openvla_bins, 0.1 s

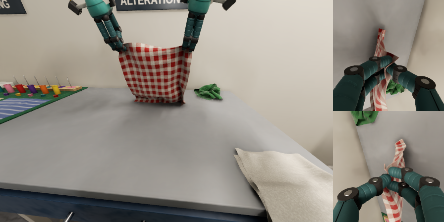R 71 -216 367, -9 54 84, -16 82 -55, 0, tips 0 -4 142, 12 8 145, -12 3 144. L -162 -227 391, 17 56 81, 2 -83 56, 0, tips 0 4 145, 12 -2 146, -12 -4 148. Base. Head 6 28. Camera 992, 0 -88 -48

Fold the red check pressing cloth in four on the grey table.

127 139 119 124 128 128 0 128 128 128 128 128 128 128 128 128 127 139 119 124 129 128 0 128 128 128 128 128 128 128 128 128 128 128 128 128 128
